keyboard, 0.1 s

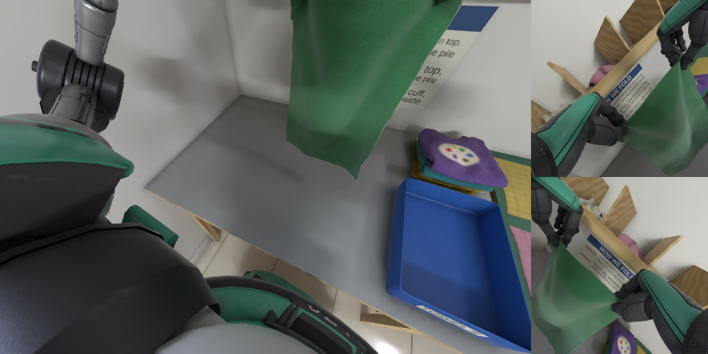R 218 44 311, 7 94 34, 19 -34 92, 0, tips 17 40 125, 23 53 127, 3 47 124, -13 47 122, -27 48 110. L 60 45 410, 27 94 21, -73 34 -59, 0, tips 17 -40 125, 21 -52 126, 6 -49 127, -12 -47 122, -28 -49 109. Base. Head 32 49. Camera 528, -4 80 59, 100 5 0

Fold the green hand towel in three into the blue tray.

B -2 2 -2.7
